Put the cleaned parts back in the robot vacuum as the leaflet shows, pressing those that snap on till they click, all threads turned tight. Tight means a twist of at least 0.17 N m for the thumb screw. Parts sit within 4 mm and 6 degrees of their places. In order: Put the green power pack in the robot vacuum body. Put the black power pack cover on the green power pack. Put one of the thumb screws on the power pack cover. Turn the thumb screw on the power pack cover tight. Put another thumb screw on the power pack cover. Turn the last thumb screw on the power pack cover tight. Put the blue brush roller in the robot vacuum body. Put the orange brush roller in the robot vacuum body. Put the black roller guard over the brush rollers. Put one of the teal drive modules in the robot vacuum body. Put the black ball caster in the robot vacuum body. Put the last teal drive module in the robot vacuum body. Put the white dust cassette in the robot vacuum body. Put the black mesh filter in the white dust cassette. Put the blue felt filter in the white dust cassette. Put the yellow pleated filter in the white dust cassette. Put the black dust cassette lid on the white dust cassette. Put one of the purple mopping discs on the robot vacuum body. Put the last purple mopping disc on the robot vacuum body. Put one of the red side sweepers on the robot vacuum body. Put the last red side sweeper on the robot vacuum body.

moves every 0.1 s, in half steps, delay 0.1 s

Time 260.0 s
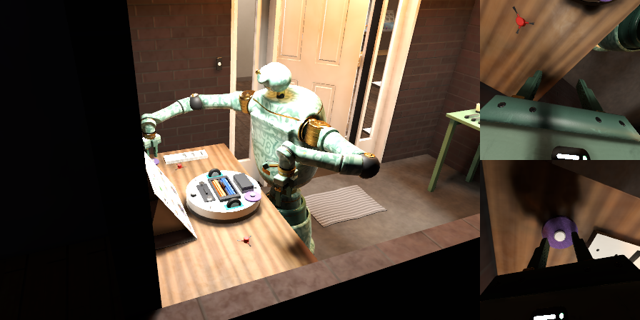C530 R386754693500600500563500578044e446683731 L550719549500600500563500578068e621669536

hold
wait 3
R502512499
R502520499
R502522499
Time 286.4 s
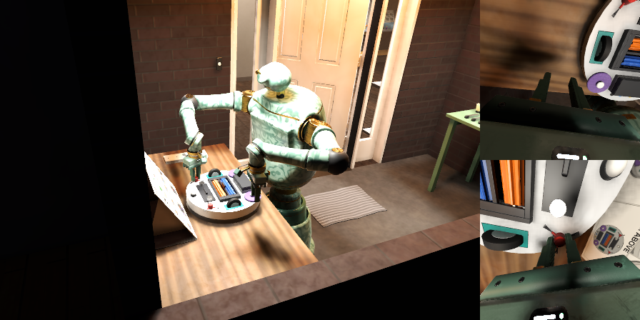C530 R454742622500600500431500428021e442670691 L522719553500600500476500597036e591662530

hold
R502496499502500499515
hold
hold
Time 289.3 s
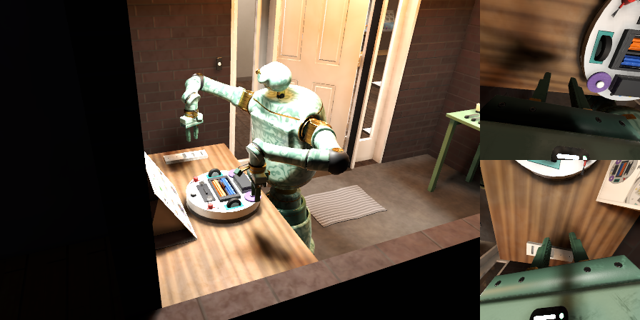C530 R447708664500600500431500428036e449656736 L522718553500600500476500597036e591662530

done
